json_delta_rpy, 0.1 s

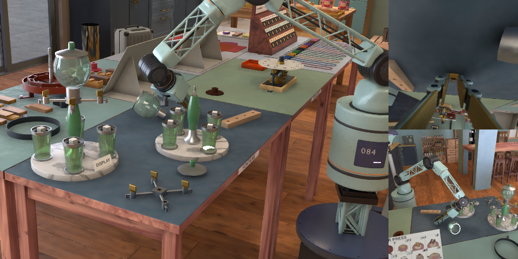R 136 -749 29, -65 40 -65, -52 -85 0, 23. Camera 2210 -547 738, -93 -9 -36, -11 99 5

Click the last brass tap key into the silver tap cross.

{"arm": {"position": {"x": 0.6, "y": 0.2, "z": 5.5}, "grip": 0.10}}
